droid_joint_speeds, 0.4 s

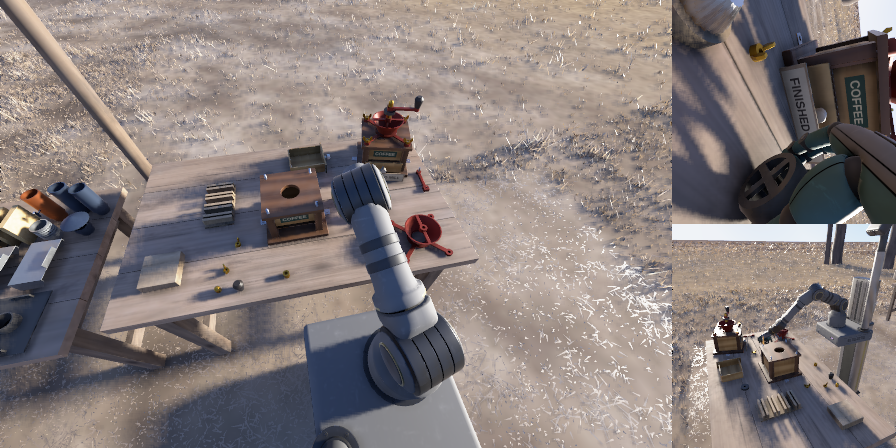R joints -14 57 -25 90 -71 16 76, 581 -148 814, -12 -49 -86, 97 -25 0, 81, tips 13 -8 104, 18 85 105, 4 86 105. Torso joints 563. Base. Head -11 54. Camera 11 145 1525, 57 -12 -81, -20 -98 0

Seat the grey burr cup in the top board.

[0.70, -0.24, 0.52, 0.09, 0.12, -0.46, -0.28, 0.00, 0.000, 0.000, 0.000, 0.000, 0.000, 0.000, 0.000, 0.000, 0.000, 0.000, 0.000, 0.000, 0.000, 0.00, 0.00]
